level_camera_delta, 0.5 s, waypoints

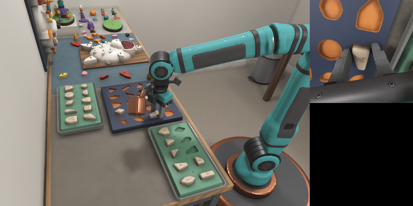R 47 637 712, 0 100 0, 68 0 -73, 37. Base. Camera 673, 4 64 77, 100 -6 0

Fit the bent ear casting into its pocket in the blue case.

R503468491500498500499 B500500500
